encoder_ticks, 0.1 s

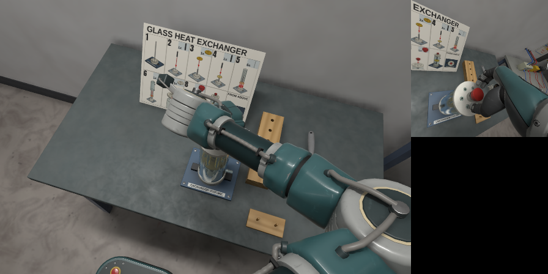R joints 83 49 -106 111 41 -82 109, 536 -199 317, -1 0 -100, 81 -59 0, 44, tips 15 17 125, 24 76 125, 6 76 126, -10 40 66, -21 39 59. Torso joints 890. Base. Camera 205 -235 918, 45 9 -89, 28 -96 4
2997,2610,837,3316,2516,1113,3291,44,15,17,125,24,76,125,6,76,126,-10,40,66,-21,39,59,890,0,0,2048

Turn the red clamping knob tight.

3024,2700,797,3347,2481,1353,3024,44,15,17,125,24,76,125,6,76,126,-10,40,65,-21,39,59,889,0,0,2048
